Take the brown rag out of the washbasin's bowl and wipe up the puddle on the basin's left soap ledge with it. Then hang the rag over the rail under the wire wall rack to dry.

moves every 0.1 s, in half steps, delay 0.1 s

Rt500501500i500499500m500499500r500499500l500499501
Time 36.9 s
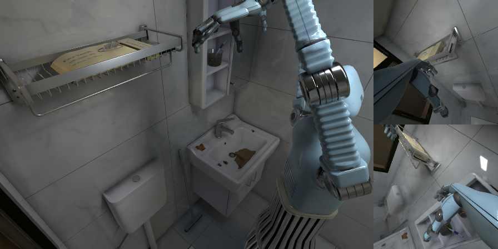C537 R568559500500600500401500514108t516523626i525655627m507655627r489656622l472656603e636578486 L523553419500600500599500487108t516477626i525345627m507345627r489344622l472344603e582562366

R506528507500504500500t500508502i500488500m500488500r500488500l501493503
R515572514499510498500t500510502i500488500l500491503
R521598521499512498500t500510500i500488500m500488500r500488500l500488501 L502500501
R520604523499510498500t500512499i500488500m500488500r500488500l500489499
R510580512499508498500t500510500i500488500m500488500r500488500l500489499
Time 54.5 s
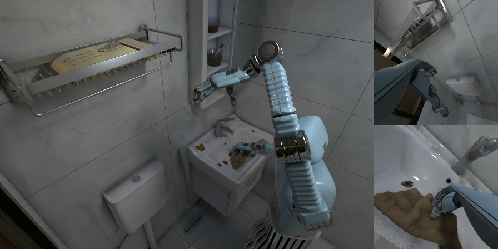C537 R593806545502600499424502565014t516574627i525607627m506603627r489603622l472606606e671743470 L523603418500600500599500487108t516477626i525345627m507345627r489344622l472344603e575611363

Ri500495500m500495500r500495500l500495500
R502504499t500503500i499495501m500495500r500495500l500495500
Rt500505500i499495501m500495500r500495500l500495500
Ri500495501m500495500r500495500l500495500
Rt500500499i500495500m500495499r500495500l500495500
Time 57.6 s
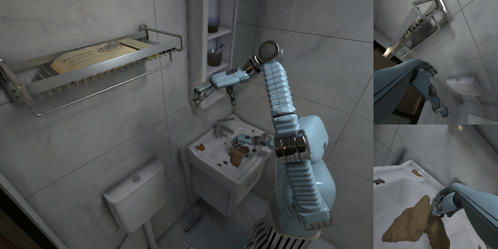C537 R584769529493599507429490570000t516580626i525597627m507595627r489590622l472593606e676744459 L523603419500600500599500487108t516477626i525345627m507345627r489344622l472344603e575611363

hold
hold
hold
hold
hold
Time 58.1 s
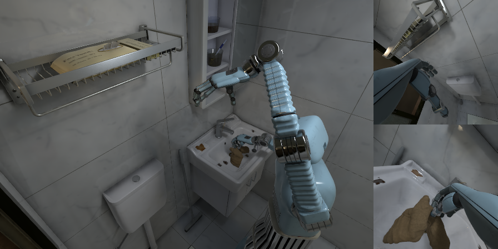C537 R584769529493599507429490570000t516580626i525597627m507595627r489590622l472593606e676744459 L523603419500600500599500487108t516477626i525345627m507345627r489344622l472344603e575611363

hold
hold
hold
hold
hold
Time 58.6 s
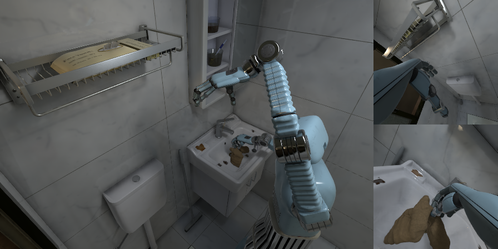C537 R584769529493599507429490570000t516580626i525597627m507595627r489590622l472593606e676744459 L523603419500600500599500487108t516477626i525345627m507345627r489344622l472344603e575611363

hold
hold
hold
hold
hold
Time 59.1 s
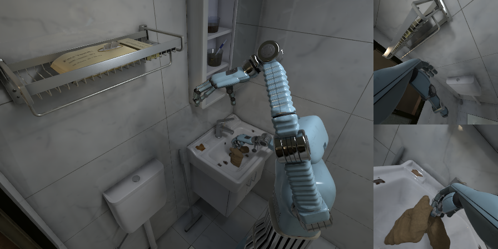C537 R584769529493599507429490570000t516580626i525597627m507595627r489590622l472593606e676744459 L523603419500600500599500487108t516477626i525345627m507345627r489344622l472344603e575611363

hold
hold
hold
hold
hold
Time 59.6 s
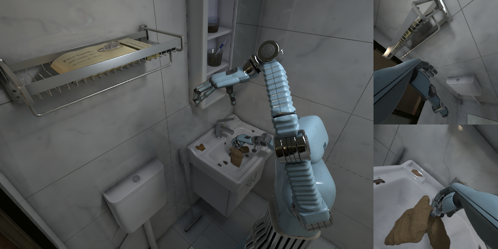C537 R584769529493599507429490570000t516580626i525597627m507595627r489590622l472593606e676744459 L523603419500600500599500487108t516477626i525345627m507345627r489344622l472344603e575611363

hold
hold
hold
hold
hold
